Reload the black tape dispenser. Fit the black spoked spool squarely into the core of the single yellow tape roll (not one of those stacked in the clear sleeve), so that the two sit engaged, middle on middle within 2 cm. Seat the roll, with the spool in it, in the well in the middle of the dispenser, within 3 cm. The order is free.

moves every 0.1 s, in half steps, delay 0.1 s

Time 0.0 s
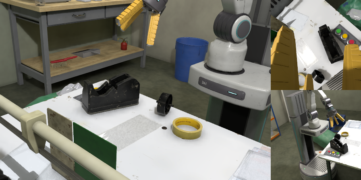C525 R497551458450582473463507593101e578466501

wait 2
R497502500
Re495490496
Re491482495
Re488478494
Re485476491
R500502500e483472491
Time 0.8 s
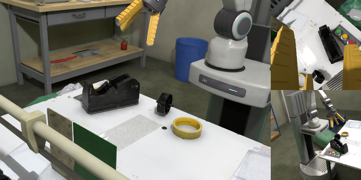C525 R497551458450582473463507593101e575462500

Re480470490
Re477468487
Re473468485
Re471468485
Re471468485
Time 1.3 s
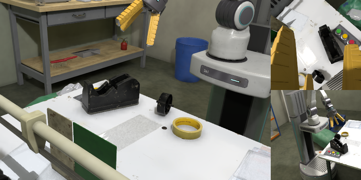C525 R497551458450582473463507593101e569454497

Re469470483
Re469470483
Re469472483
Re469474483
Re468476484
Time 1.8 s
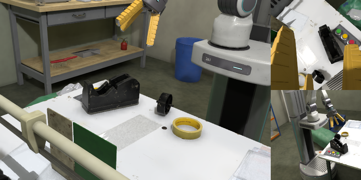C525 R497551458450582473463507593101e561446492

Re467476483
Re467476483
Re471480485
Re476486488
R500498500e483488491
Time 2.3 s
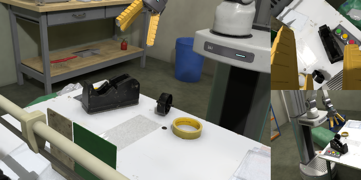C525 R497551458450582473463507593101e552441488

Re487490493
hold
hold
hold
R498498501
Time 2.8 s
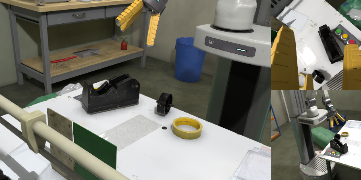C525 R497551458450582473463507593101e551440487

hold
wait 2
R511508494499500498500
R523520484498498497500
R545538470496496495500
R564554458494494492500
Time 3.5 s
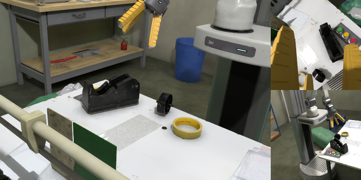C525 R501554456451583472462509592101e549442483

R576562454494494489500
R579564452494492489500
R581564448496490488500
R581566448497490487500
R582566449497490487500
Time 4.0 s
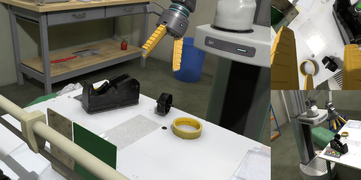C525 R520570444462586465457517589101e546454465

R582564449494488489500
R575556453492488493500
R565548460492490496500
R548534471495494496500
R531522481496496498500
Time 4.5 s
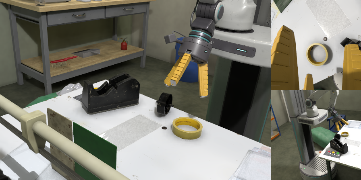C525 R539586433471586458451524583101e549469447

R515510491
hold
R500498500500500500500
hold
R500500500
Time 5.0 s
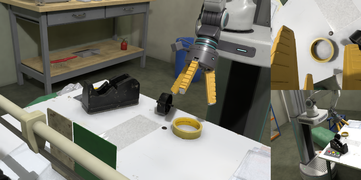C525 R542588431472586456450526582101e550471445

R502506499497500502500
R503514498489498506500
R502526493478498514500
R503536488467496520500
R504540489460496523500
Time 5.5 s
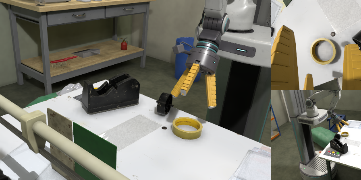C525 R542592430467578447447531579101e548487438

R507540492457498526500
R500536490460498523500
R490532480466498518500
R487524477475500514500
R491514485485500509488
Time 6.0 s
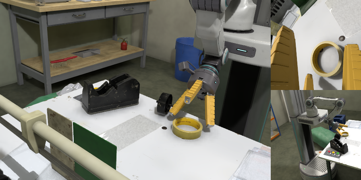C525 R542602426456549425438544565101e548522435

R494506492
R496504498
R497502500
hold
hold
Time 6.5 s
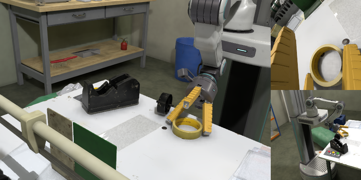C525 R541603424455544423436545563096e548524435

hold
hold
R500484500499502496500
R498464501499506488500
R498432501500510477500
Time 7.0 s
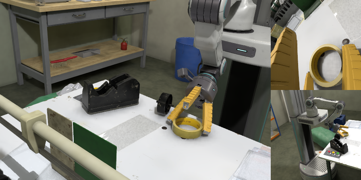C525 R541601424455545423438546563095e547520435

R493412501499518466500
R475420497490536445500
R458444495479556427500
R456468506476568420500
R467486520476574420500
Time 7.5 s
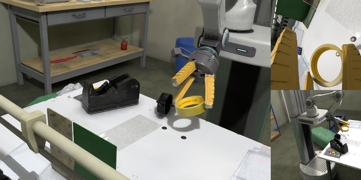C525 R536583423456559432489571569095e546485440

R474500525471576424500
R478506524469578428500
R482510519469578430500
R487512513470580432500
R492514509471580434500
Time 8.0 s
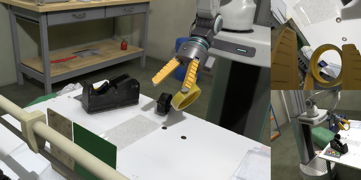C525 R530584428458573445575562525095e543476447

R495510504473580435500
R500510500475582438500
R504508495476582440500
R505508491478582442500
R506510485480584445500
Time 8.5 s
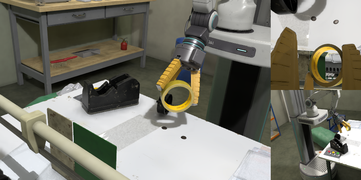C525 R530587428466583456586508450095e545470449

R503518480481586446500
R500530477483584452500
R498554481487562467500
R496572488491536482500
R495562494494518492500
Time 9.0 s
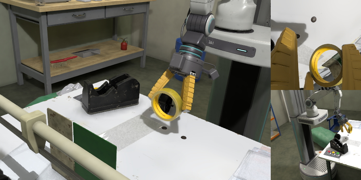C525 R530597423474589464532472409095e545478445

R496538498498508497500
R497516500499504498500
hold
R498500501
hold
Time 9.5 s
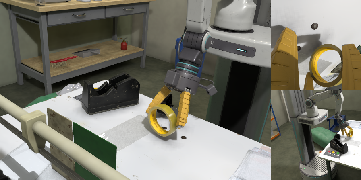C525 R529604423474589464525470408095e543483443

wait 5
R500502503
R500504503502500499500
R500510503503500498500
R498512501505500496500
R498510501505500496500
R500506503503500498508
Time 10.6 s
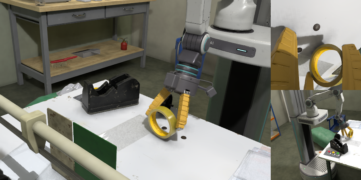C525 R529606423476591466525472407095e543484443

hold
R498500501500500500510
hold
hold
hold
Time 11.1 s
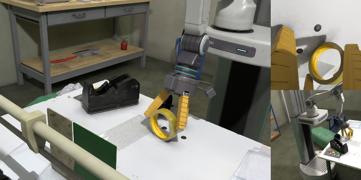C525 R529607423476591467524473407101e543485443

R504486505
R507470509
R509444515
R510426520502500499500
R504420512508498494500
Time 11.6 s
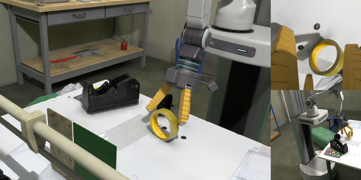C525 R531598425476591467524473407101e546474446

R494430499517498489500
R478458482527498482500
R467488470533498477500
R465504464533498477500
R470504470528500478500
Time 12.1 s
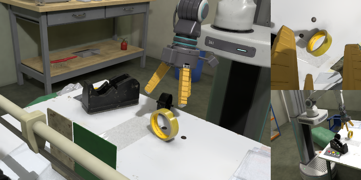C525 R526587421490599486523489403101e547466450

R478502482521500484500
R488500491513500490500
R495500496
hold
hold
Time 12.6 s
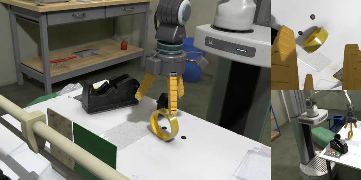C525 R522587417500600500523500403101e545472448

hold
R501508502500500500469
R502518503
R505528504500502500500
R505534504500504500500
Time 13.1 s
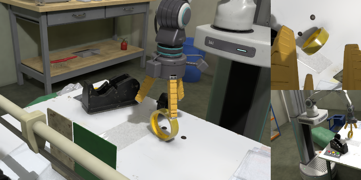C525 R523591417500600500522500403101e545474447

R504530502500504500500
R501520502500502500460
R501508502500502500460
R500504503500500500460
R500500503500500500460
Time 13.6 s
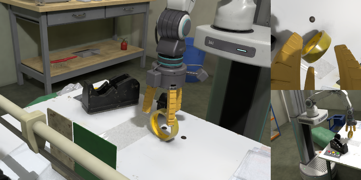C525 R524595418500600500520500402066e544478445

R500500503500500500460
R500500500500500500463
R500500500
hold
hold
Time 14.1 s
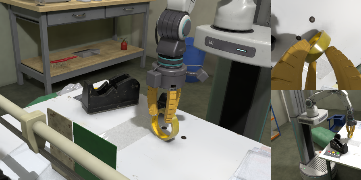C525 R524595417500600500520500402035e544478445

hold
hold
hold
R498484504
R493468508497510502500
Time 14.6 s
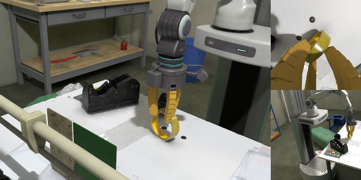C525 R524594418500600500520500402034e544477446

R471466528491546507500
R451476551485582509500
R449488555485586507500
R455494547488574504500
R459498542488566501500
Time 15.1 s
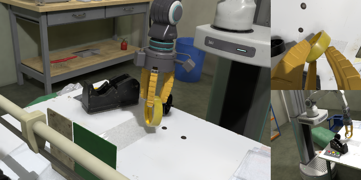C525 R514589428492599492462489408034e539469455

R461500541490564500500
R462500539495564496500
R463500541498562491500
R463498541501562489500
R462500542501564489500
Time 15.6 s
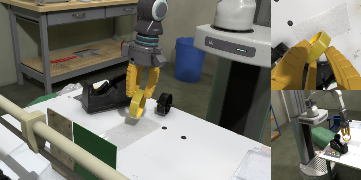C525 R504589438492599493417489445034e533469462

R458504547505572486500
R455508553506576485500
R463518547506558488500
R474528535504534495500
R486526521502516499500
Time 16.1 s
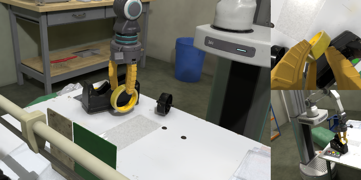C525 R494593450500600500400500496034e524476468

R493516511500506500500
R497508502
hold
hold
hold
hold
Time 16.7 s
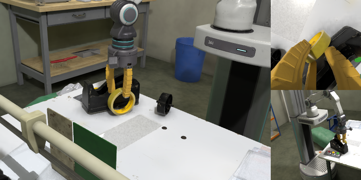C525 R493595451500600500400500499034e523478469

R501500502
hold
hold
hold
R500500500500500500517
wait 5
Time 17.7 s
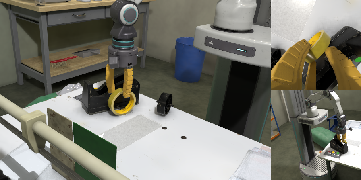C525 R493595451500600500400500499045e523478469

hold
R501500502
hold
hold
hold
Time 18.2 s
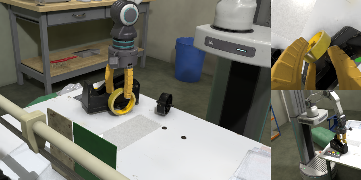C525 R494595451500600500400500499049e523478469

R500484500
R503468500
R510446500498496504500
R526434500496492508500
R557448499491482515500
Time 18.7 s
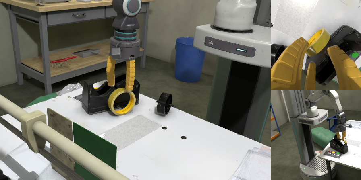C525 R496585451497600498400497496049e528468470

R586474497489472519540
R599494497489468519500
R599500497491466517500
R602502497496464511500
R600502496501464504500
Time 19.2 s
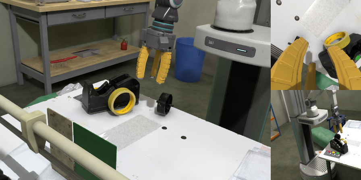C525 R521582451484598487407481468049e540457467

R590504496504466499500
R579504497506468498500
R558502496505476496500
R536500497503486498500
R516500498502494499500
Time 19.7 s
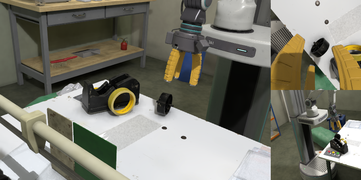C525 R539583450488598487418483446074e547456460

hold
R502500499
hold
R500502500
R497510500503500498500
